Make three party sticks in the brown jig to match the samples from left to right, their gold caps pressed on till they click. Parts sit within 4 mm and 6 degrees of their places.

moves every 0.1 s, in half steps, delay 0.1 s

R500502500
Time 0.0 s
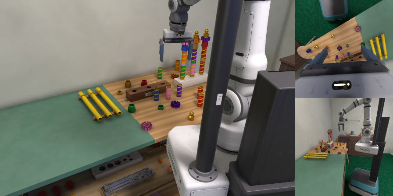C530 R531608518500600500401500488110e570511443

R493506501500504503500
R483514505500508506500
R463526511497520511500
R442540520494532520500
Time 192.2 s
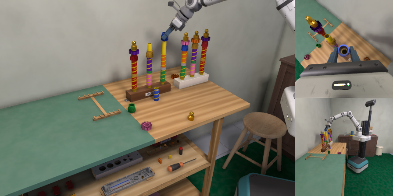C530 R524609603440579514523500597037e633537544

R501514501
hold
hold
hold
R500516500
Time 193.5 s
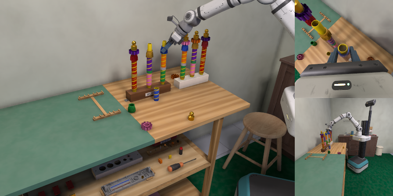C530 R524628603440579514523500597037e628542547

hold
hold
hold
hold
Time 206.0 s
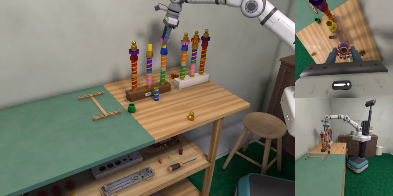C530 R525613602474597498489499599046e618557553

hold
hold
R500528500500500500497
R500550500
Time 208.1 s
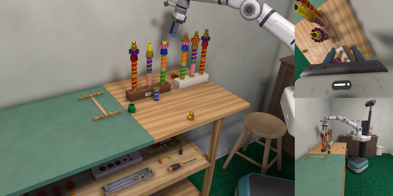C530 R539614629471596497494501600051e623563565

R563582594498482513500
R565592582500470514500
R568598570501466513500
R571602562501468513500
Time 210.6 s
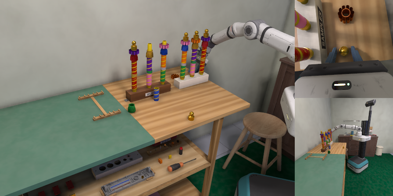C530 R578688656455587478456500590041e643596594

hold
R500502500
hold
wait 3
R500488500
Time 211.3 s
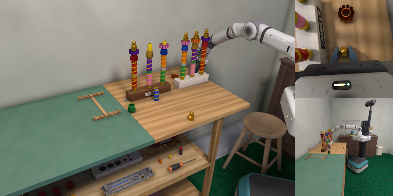C530 R578689656455587478456500590029e642597594

R499468501
R489436503500498503500
R476412501501496504500
R456390498501492507500
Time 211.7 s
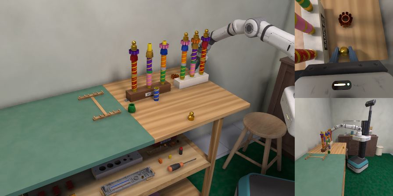C530 R577680656455586478455499589029e643593594

R439378495503492511500
R429376487503492511500
R425378478503492511500
R424382468503492511500
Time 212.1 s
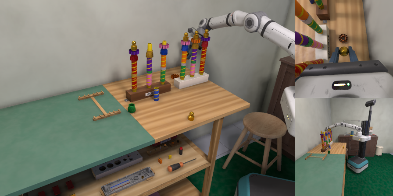C530 R565655654450584477451494587029e640585590

R424386459501494510500
R426390446501496507500
R428396437503496503500
R436400423504494499500
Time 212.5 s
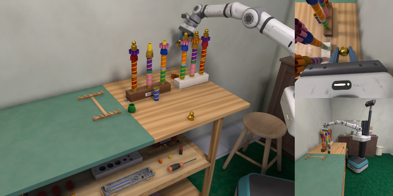C530 R547629643447581477447490584029e633575582

R446406413504492493500
R459416397500492489500
R469428388497492486500
R474448389495494486500
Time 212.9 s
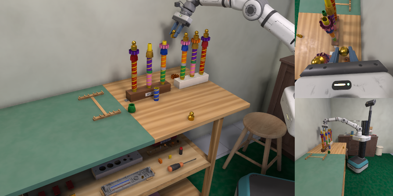C530 R539613626452584475443492582029e629566573

R476468398493496487500
R477492427493498490500
R482506459
R489510483
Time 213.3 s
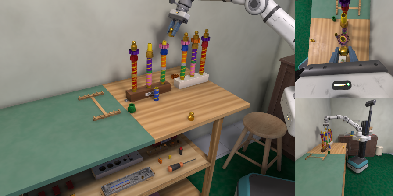C530 R534607608460587471441499581029e626557563

hold
hold
hold
hold
R493504496
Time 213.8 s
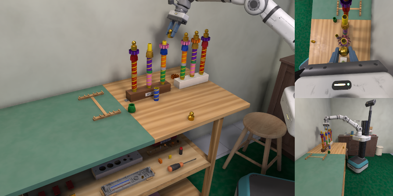C530 R533608607460587471441500581029e625557562

R483504488
R472508480
R465508475
R469508477
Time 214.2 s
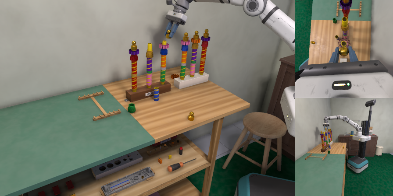C530 R529609605460587471441500581029e623558562

R478506483
R489508491
R497512497
R500518500
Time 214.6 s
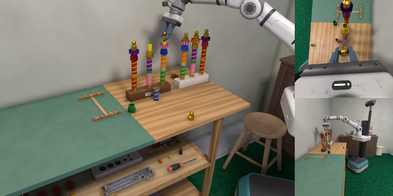C530 R525610601460587471441500581029e620561560

R500516500
R500512500
hold
hold
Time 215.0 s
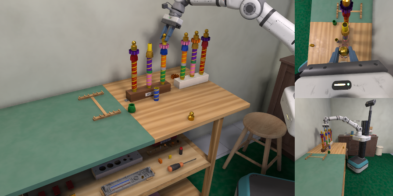C530 R524612601460587471441500581029e620561560

hold
R503506500
R503512500
R501514501
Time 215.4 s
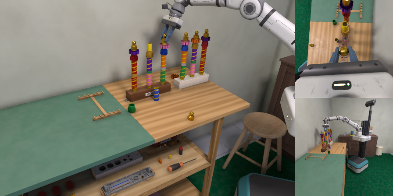C530 R525613601460587471441500581029e620561560

R500514500
R500514500
R501512499
R500512500
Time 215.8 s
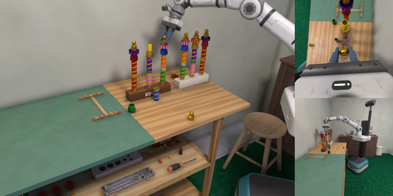C530 R525615602460587471441500581029e620561560

hold
hold
R499506499
R500500500
R500494500
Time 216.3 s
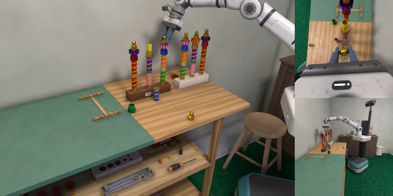C530 R525615602460587471441500581029e620561561

R500492500
R501492499
hold
hold
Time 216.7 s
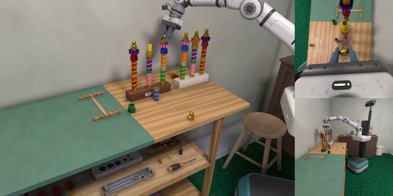C530 R525614602460587471441500581029e620561560

R500502500
hold
R500506500
R500510500
R501510499
R501506499500500500518
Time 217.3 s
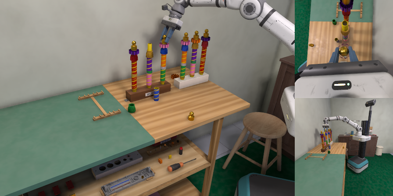C530 R524614602460587471441500581029e620561560

hold
hold
hold
hold
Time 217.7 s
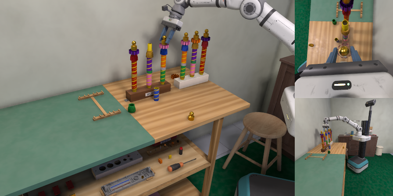C530 R524615601460587471441500581046e620561560

hold
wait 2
R511498509
R522494520
R533488546499502504500
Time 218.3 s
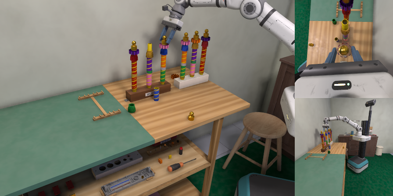C530 R526615602460587471441500581047e621561561

R537488570496504510519
R537496598493508515500
R533510615491510522500
R536530618487510529500
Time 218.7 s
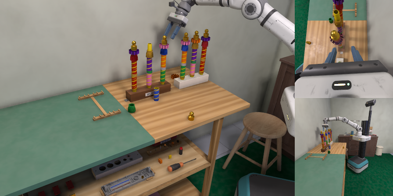C530 R533613618452582470444498583053e625563568

R542546610485508534500
R549566594488508534500
R551580579491508531500
R550596563491508525500
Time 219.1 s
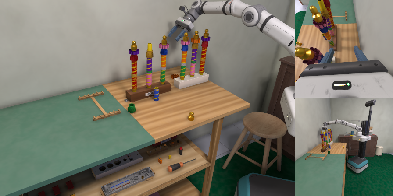C530 R542623639433567466450493586066e633575582

R546608553491508520500
R539618537491510514500
R535622522490512510500
R531626509489514505500
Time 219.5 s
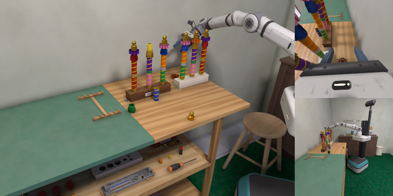C530 R551645649423555467456493590066e639586590

R527628502489514503500
R516618496490512501500
R507602490493510501500
R499572490496506501500
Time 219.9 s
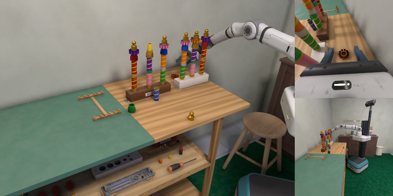C530 R555669649419551470464499593066e641596594

R494546491497504500500
R493520496
hold
hold
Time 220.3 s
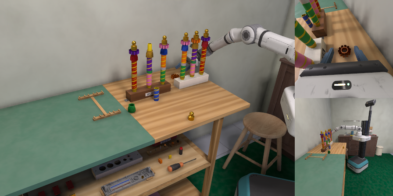C530 R554677648418550471467500594066e640602594

R500502500
hold
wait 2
R490518496
R482536493
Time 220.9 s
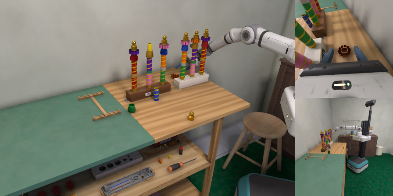C530 R554677648418550471467500594066e640602594

R476546490
R476540493
R482532493
R487524496500500500477
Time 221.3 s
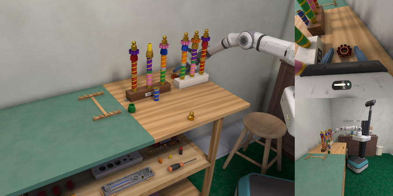C530 R550684646418550471467500594066e638610593

R493514498
R496508499
hold
hold
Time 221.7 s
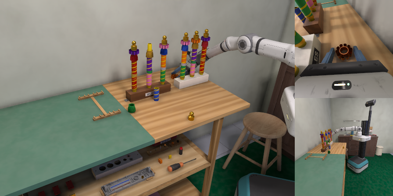C530 R548688645418550471466500594057e637614592

hold
hold
hold
R500502500500500500495
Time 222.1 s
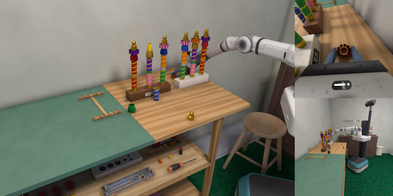C530 R548688645418550471467500594046e637614592

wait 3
R500502500500500500496
R500502500500500500509
R500502500500500500490
hold
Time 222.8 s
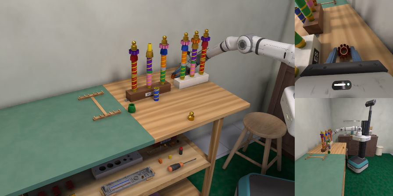C530 R548688645418550471467501594043e637614592

hold
hold
R500502500500500500503
hold
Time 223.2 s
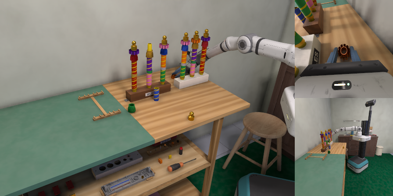C530 R548688645418550471467500594038e637614592

hold
hold
hold
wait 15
R500488500
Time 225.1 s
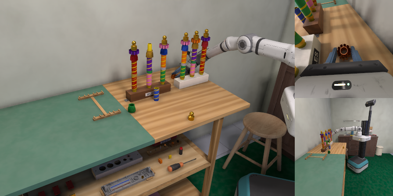C530 R548688645418550471467500594044e637614592

R501470501
R506436509496502499500
R514412514492504497500
R525388526483510494500
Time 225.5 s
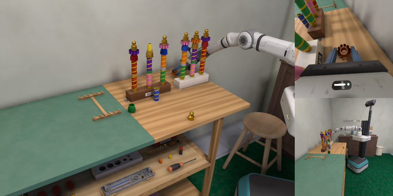C530 R548679646418550471467502595044e637609593

R535378530478514491500
R532368533476518490500
R521366527479520490500
R494366517485524493500
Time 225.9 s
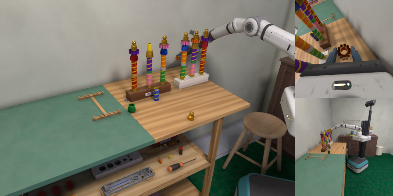C530 R555653652418550472478518596044e642591593

R467370507492528494500
R437382489503530497500
R417394477513532502500
R406406463520532503500
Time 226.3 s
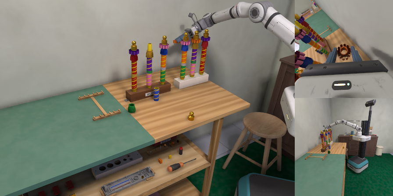C530 R546628652416552487498521598044e642572586

R407412453523534503500
R415418438527536502500
R425420425528536500500
R439424411528536498500
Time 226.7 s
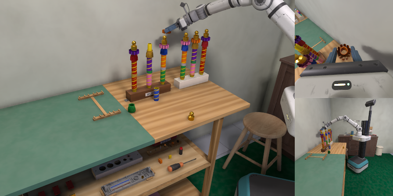C530 R528610642415550516522505597044e636553569

R454432403526536498500
R468446389520536498500
R478460379514536497500
R484482371506534500500
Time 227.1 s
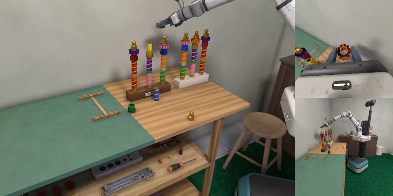C530 R519596621423547544545490589044e634538548

R488504367499534504500
R497526367491532506500
R502538370487532504500
R505546384487530504500
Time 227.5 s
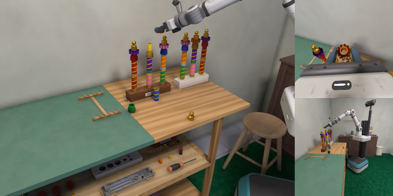C530 R516597594434546560565493576044e633531530

R503550405489526503500
R497546442490518501500
R492534477493512501500
R494518497
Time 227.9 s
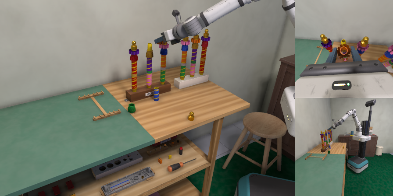C530 R516606577444549566576500565044e629532520

hold
hold
R500500500
hold
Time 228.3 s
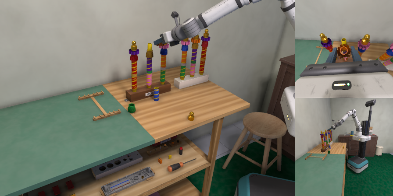C530 R516607577444550567577501564044e627533520

hold
hold
R496502507
R487504515
R474506534
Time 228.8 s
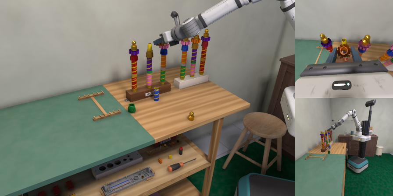C530 R515607578444550567577501564044e627533520

R464506546
R457508553
R458508549
R468506539
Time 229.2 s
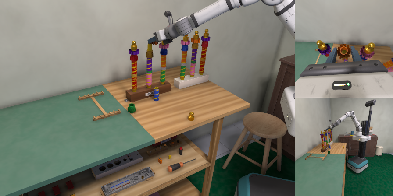C530 R507608587445550567577501564044e621539524

R481504524
R491506511
R497510503
R500518500
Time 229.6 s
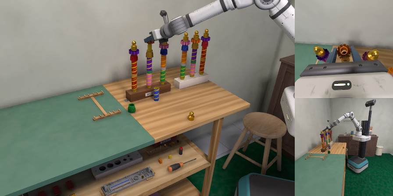C530 R504609592445550567577501564044e618543528

R501518499
R501514499
hold
hold
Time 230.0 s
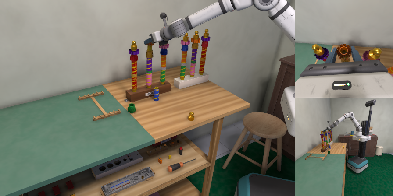C530 R504611592444550567577501564046e617544528

hold
R501526501
R501548501500500500497
R500546500
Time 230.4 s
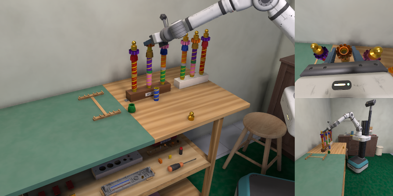C530 R504615592444550567577501564051e616545528

R500524500500500500515
hold
hold
hold
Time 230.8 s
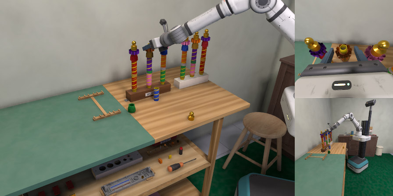C530 R504619592444550567577501564066e615547529

hold
hold
R509496489
R519494476500502500500
R538500450493510501500
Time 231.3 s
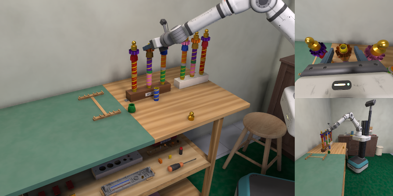C530 R505619591445550567577501564066e615546528

R554518426483520503482
R567544408472532505500
R574570401463544505500
R575586397462552501500
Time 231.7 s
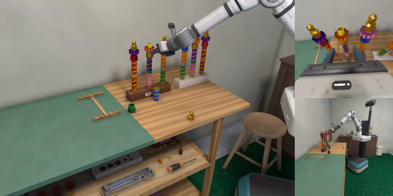C530 R516624576454558567586511550054e619540521

R574590395465552498500
R575588394470550495500
R577588395473546492500
R577590395475544491500
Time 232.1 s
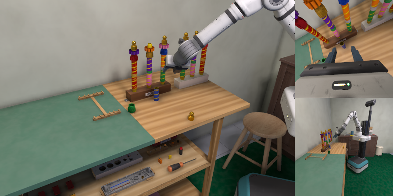C530 R531640555477573565597518514048e617541512

R575594397476542487500
R574596401478542485500
R572598405480540486500
R566596422483536486500
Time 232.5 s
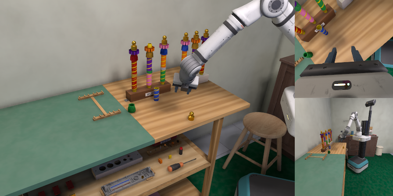C530 R545659534501583555598510483048e612546504

R556588440487528487500
R536568468492518491500
R520548489496508496500
R508524500
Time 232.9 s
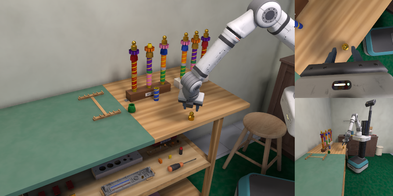C530 R555674524516586548594501466048e607554500

hold
R500502500
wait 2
R501522507
R504542513500502500500
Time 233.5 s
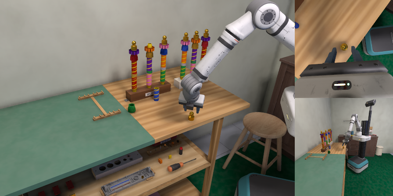C530 R555676524517587547594501465048e605555500

R505554517
R505548517
R507538513
R504528510500500500473
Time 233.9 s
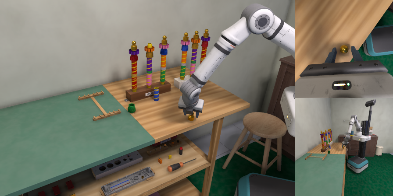C530 R556685527517587547593501464048e602561502

R501518504
hold
hold
hold
